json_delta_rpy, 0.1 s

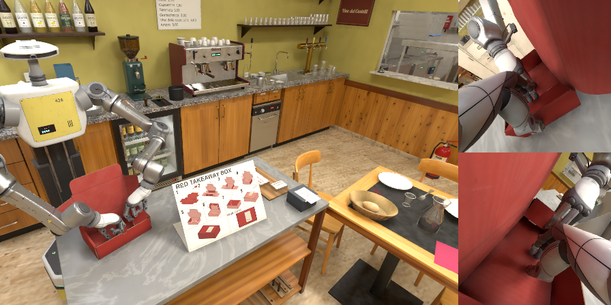R 623 -23 819, 0 1 -100, 1 100 1, 21, tips 15 32 134, 26 70 135, 7 70 135, -11 43 72. L 622 102 858, 0 0 -100, 0 100 0, 49, tips 13 -18 134, 26 -83 135, 7 -83 135, -11 -43 71. Base. Camera 1555 -307 1723, -58 65 -49, 73 68 3

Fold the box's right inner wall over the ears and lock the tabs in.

{"right": {"grip": 0.18, "thumb": {"thumb_x": -1.0, "thumb_y": -0.1, "thumb_z": 0.1}}, "left": {"position": {"x": 0.0, "y": 1.0, "z": 0.7}, "grip": 0.44, "index": {"index_x": 0.0, "index_y": 1.2, "index_z": 0.0}}}
